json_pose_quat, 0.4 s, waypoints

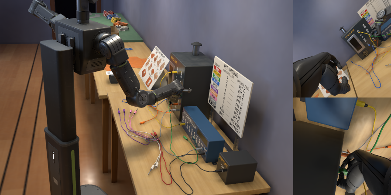R 610 -190 167, 82 56 -13, -22 9 -97, 3, tips 11 27 90, 16 50 92, 6 37 58, -9 35 50, -18 34 45. L 400 300 353, 29 -17 -94, -81 47 -34, 13, tips 14 -22 90, 14 -58 92, 5 -37 62, -8 -34 55, -18 -33 50. Base. Camera -831 -1375 994, 64 65 -42, 73 -68 5
{"right": {"position": [0.610, -0.190, 0.167], "rotation": [0.610, -0.627, 0.415, -0.248], "gripper": 0.003, "thumb": [0.011, 0.027, 0.090], "index": [0.016, 0.050, 0.092], "middle": [0.006, 0.037, 0.058], "ring": [-0.009, 0.035, 0.050], "little": [-0.018, 0.034, 0.045]}, "left": {"position": [0.400, 0.300, 0.353], "rotation": [0.085, -0.492, 0.853, -0.149], "gripper": 0.013, "thumb": [0.014, -0.022, 0.090], "index": [0.014, -0.058, 0.092], "middle": [0.005, -0.037, 0.062], "ring": [-0.008, -0.034, 0.055], "little": [-0.018, -0.033, 0.050]}, "base": [0.000, 0.000, 0.000]}

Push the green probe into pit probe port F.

{"right": {"position": [0.596, -0.181, 0.167], "rotation": [0.610, -0.634, 0.351, -0.320], "gripper": 0.009, "thumb": [0.015, 0.025, 0.090], "index": [0.015, 0.054, 0.092], "middle": [0.005, 0.037, 0.062], "ring": [-0.009, 0.034, 0.055], "little": [-0.018, 0.032, 0.051]}, "left": {"position": [0.401, 0.299, 0.353], "rotation": [0.085, -0.492, 0.854, -0.148], "thumb": [0.014, -0.021, 0.090], "middle": [0.005, -0.036, 0.062]}}
